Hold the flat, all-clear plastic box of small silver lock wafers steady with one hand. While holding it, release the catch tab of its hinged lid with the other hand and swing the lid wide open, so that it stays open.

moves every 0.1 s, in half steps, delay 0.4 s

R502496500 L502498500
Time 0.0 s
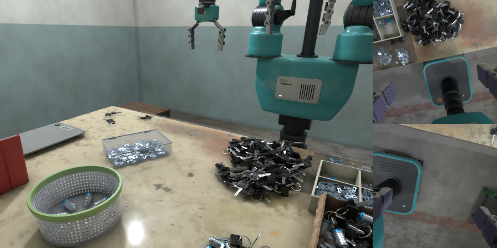C521 R520519510500600500416500554116e594398552 L570503419500600500416500554116e645403484

hold
L502502500
Re508510503 L504508501e498512498
Re513520508 L504514503e498520500
Re520528511 L504520503e500528500
Re524532514 L502524502e498532500
Re526536514 L502530500e498536498
Re528542517 L502536500e498542498
Re532548517 L502542500e498546498
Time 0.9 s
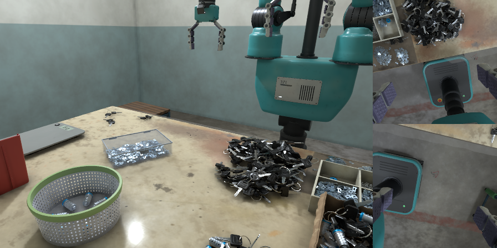C521 R520519510500600500416500554116e595399552 L570505419500600500416500554116e645404484

Re532554517 L502546500e498550498
R504494503e532558517 L502550500e498554498
Re530560517 L502552500e498556498
Re528560517 L504554501e498556498
Re524560514 L504554501e498556498
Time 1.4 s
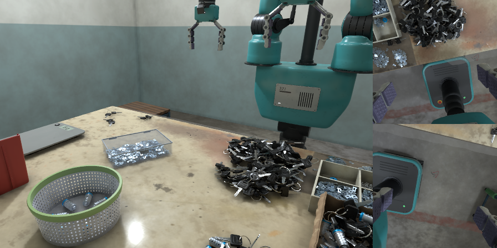C521 R520518510500600500416500554116e600407555 L570512419500600500416500554116e645411484

R502498500e520560511 L504556501e498556498
Re518560511 L502556502e498556498
Re516560511 L502554502e498556498
Re515560509 L502552502e498556498
Re515560509 L502550500e500556500
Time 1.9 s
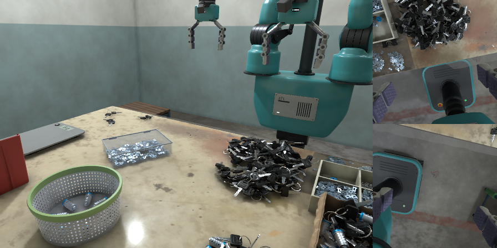C521 R521518510500600500416500554116e607419559 L570524419500600500416500554116e645422483

Re511560508 L502546500e500556500
Re509556506 L502542500e500554500
Re507550505 L502538500e500548500
Re506540503 L502534500e500540500
R502500500e502532502 L502528500e498532498
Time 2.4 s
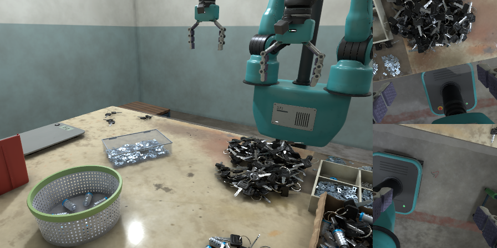C521 R521518510500600500416500554116e611431561 L570535419500600500416500554116e645433483

R502500500e502526500 L502524500e498526498
Re500518500 L502516502e498520498
L502510502e498512498
hold
hold
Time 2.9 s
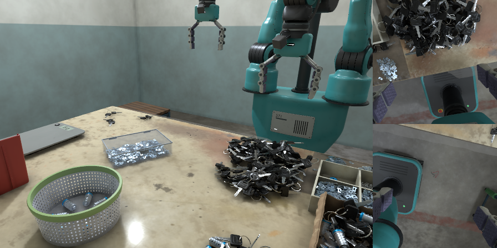C521 R521518510500600500416500554116e613441562 L570543419500600500416500554116e645443484

hold
R496506489495500503497 L487500496501496506496
R488516474491502507489 L469502493502494511486
R478530452486502512500 L442504484507488519500
R467542432479504517486 L418506478508484526487
R459554414474504520500 L397506475511480534500
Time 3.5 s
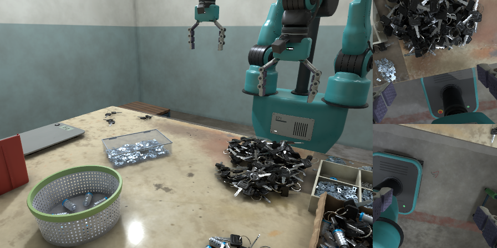C521 R521518510500600500416500554116e613443563 L570545419500600500416500554116e645445484

R453560405470506521490 L385506473512478538487
R450562399468506523500 L379506472512476540500
R450564397468506525491 L377508470512474540487
R450564397466506525500 L375508469513474543500
R450564397466506525491 L375506469513474543487
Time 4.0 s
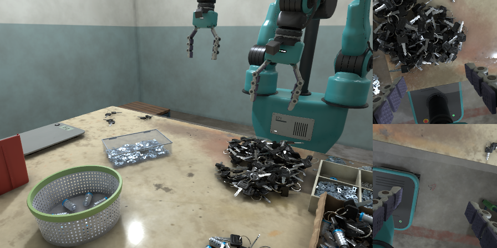C521 R515525500492599490417499556096e610442562 L558546416487599504413487547090e641447479

R450562397466506525500 L375506469513474543500
R450562397468506525491 L375506469511474542488
R450562397468506525500 L375506469511476542500
R450564397468506525493 L377506470511476542490
R451568401468506525500 L381512470511476542500
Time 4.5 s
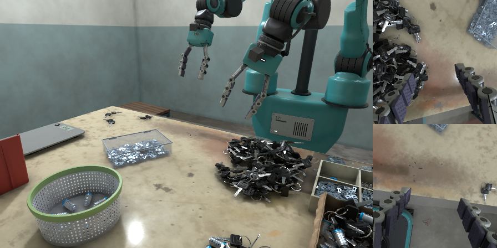C521 R505539479476592470420498559067e599440556 L533548410460591508413459529055e632454471

R452574407468506525500 L385522473513474543497
R460578424470504521500 L400540478512476540500
R467580444475504518500 L419558485510478536500
R476570464482502513500 L444560493508482528500
R485554477486502510500 L466550498505488521500
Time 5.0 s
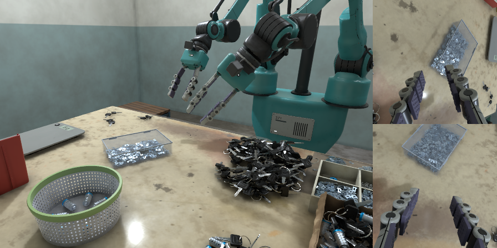C521 R494553458459578452423498563051e580441540 L507551403435576506425435510034e622463464

R494530489 L486530502
L496512501
hold
hold
hold
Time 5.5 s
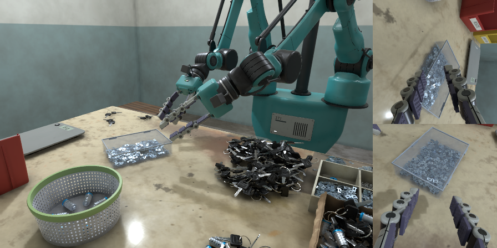C521 R487568446449563441424500566051e560452521 L491561400419559500441419496031e613474458

hold
hold
hold
R502494500 L504494501
R504492501
L504494501
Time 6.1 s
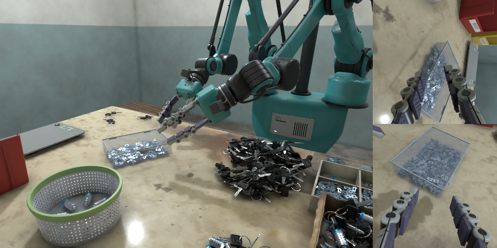C521 R486570445448561440425500566051e558453519 L490563400418557499443418495031e612476458

L504494501
R502496500
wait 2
R497508495500500500496 L496504499
R491520490500500500493 L488512500
R484534485 L476524500502498500500
R481542481500500500489 L468532499
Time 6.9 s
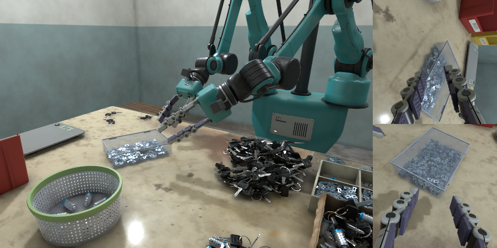C521 R487570445448561440425500566051e558453519 L490563400418557499443418495031e612475458

R479542478 L465534500
R481538479502500500496 L465534500
R485526479 L469530501
R489516482 L478522500
R494506487 L488512500
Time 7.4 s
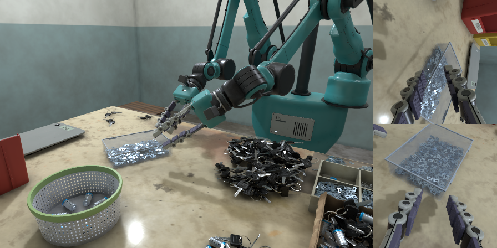C521 R484576443448561440425500566040e554457515 L486567400418557499443418494031e610479457

hold
R499498496
hold
hold
hold
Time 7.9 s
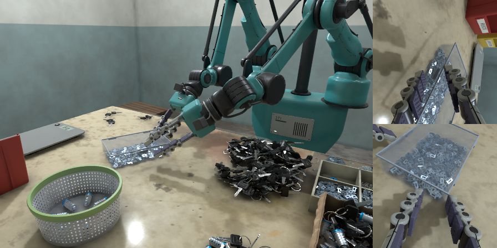C521 R481581439448562441425500566036e550462510 L481573400418557499444418494031e605486456

hold
L490502500
L480508501500502500500
L471512501
L475512502
L483506503
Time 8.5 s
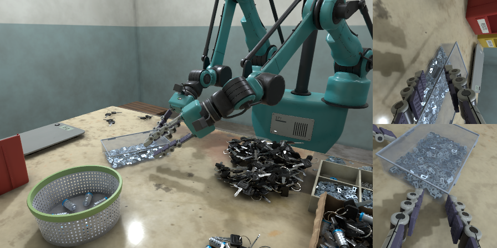C521 R481581439448562441425500566036e549463510 L481573400418557499443418494031e605486455

L493502503
hold
L502496500500500502481
L502496500
hold
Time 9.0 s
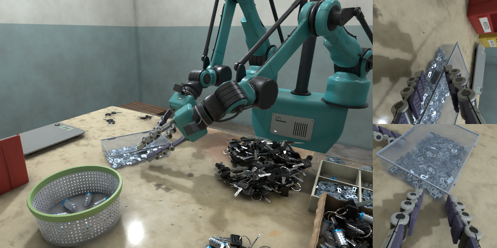C521 R480581439448562441425500566036e549463510 L476576400418557500443418494031e603491455

hold
L502496500498500498500
L502494500487500492500
L502492502476500486500
L500492502467500480500
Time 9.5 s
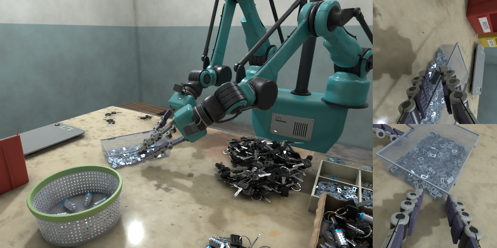C521 R480581439448562441425500566036e549463510 L476576400417556500444417494017e602491455

R500496500 L499490504463500480500
L499490504461500477500
R500496498 L499488504461500477500
L500486502467502480500
L502480502472502483500
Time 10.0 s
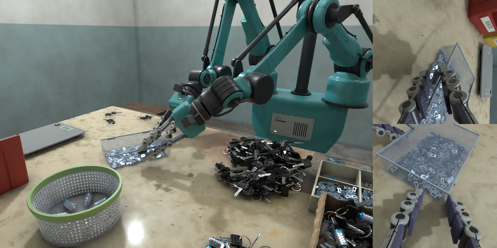C521 R480581439448562441425500566036e549463510 L475575400421561492438421505017e602489457

L501470504480502489500
L499462506487500492500
L498452510
L496448512500500498500
L496450513
